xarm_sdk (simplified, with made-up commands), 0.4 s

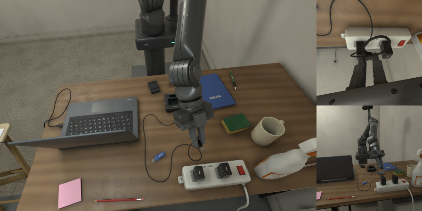R 849 84 139, 54 16 -82, -33 94 -3, 14. Camera 1048 -45 632, -59 2 -81, 10 99 -4
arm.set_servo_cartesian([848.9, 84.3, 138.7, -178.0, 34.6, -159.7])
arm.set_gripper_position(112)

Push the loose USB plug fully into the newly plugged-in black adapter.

arm.set_servo_cartesian([871.8, 72.9, 133.7, -179.1, 38.8, -174.5])
arm.set_gripper_position(2)
